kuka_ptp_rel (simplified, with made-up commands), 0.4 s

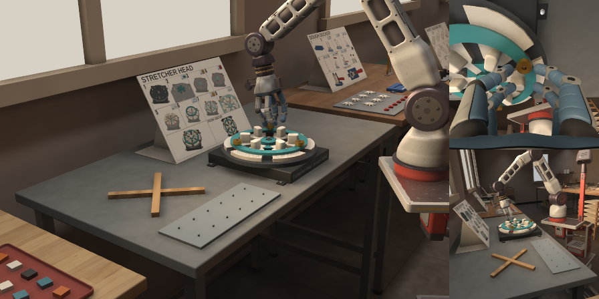R joints 24 26 106 3 62 98, 728 -181 105, -19 15 -97, -56 -83 -1, 33, tips 19 -24 147, 18 24 147, -18 23 147, -18 -23 146. Torso joints 373. Base. Camera 771 1427 584, 7 -94 -34, -100 -7 -2

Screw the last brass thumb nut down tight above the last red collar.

PTP_REL {A1 -3.95, A2 -1.73, A3 1.52, A4 -11.87, A5 -2.34, A6 -38.69}
GRIP(32.5)
SET_ring({ring_x 0.0, ring_y -1.4, ring_z -0.2})
